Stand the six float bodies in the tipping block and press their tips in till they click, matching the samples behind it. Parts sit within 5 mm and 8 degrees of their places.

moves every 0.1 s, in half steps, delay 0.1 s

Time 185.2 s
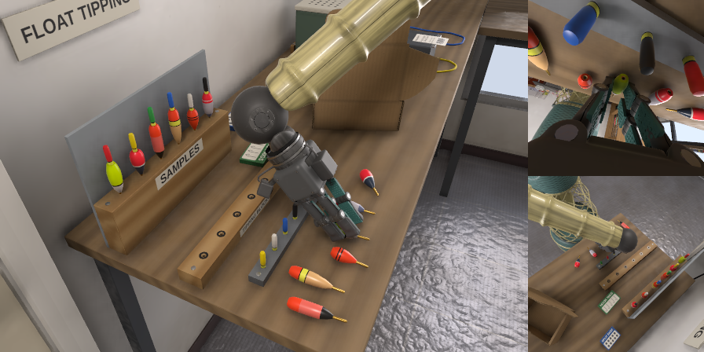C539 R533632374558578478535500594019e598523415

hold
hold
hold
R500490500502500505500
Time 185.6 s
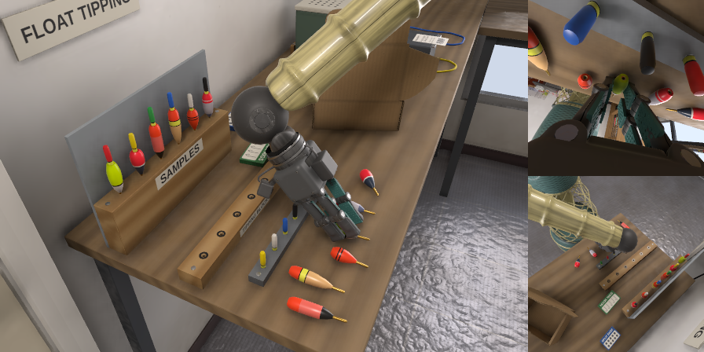C539 R533632373558578478535500594019e598523415

R498480499504500510500
R493468497510502519500
R483462493513502527500
R472462489515502534500e535450493
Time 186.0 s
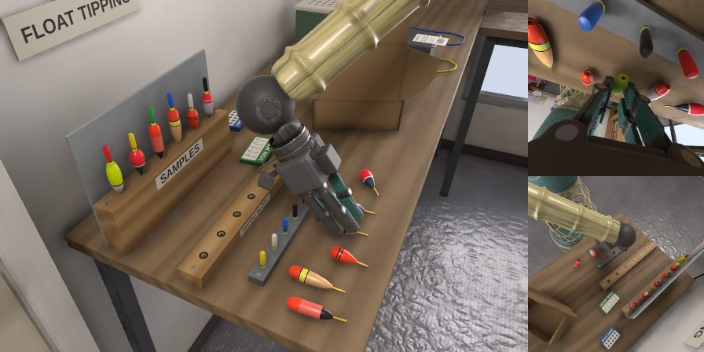C539 R533630373554582480535500594019e602518414

R465466484516502535500e530452488
R459472484516504535500
R454476481514504536500
R449478477514502536500
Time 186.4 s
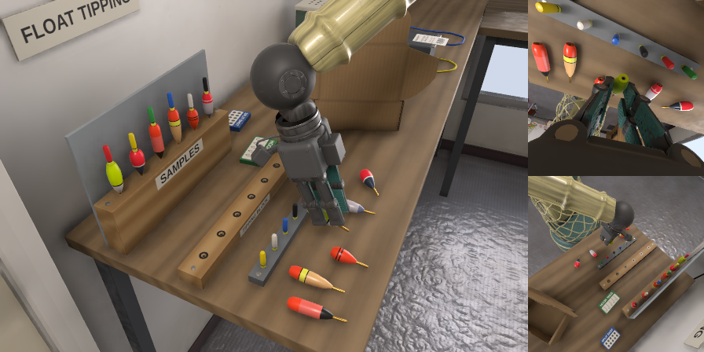C539 R525621371529595491538498592019e608507411

R446478479516502536500
R444482478516502535500e502460458
R444482478516502535500e498462452
R442484477516502536500e495458442
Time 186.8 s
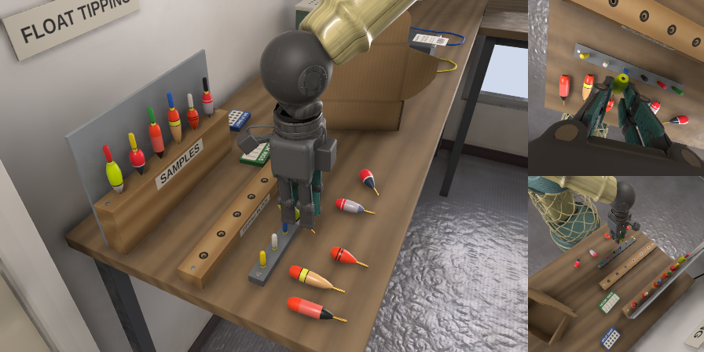C539 R513617366503600502540497592019e609498403

R442484477516504536500e491454432
R443486475516504536500e485454419
R443488475516502536500e482454405
R442488477516502536500e477454385
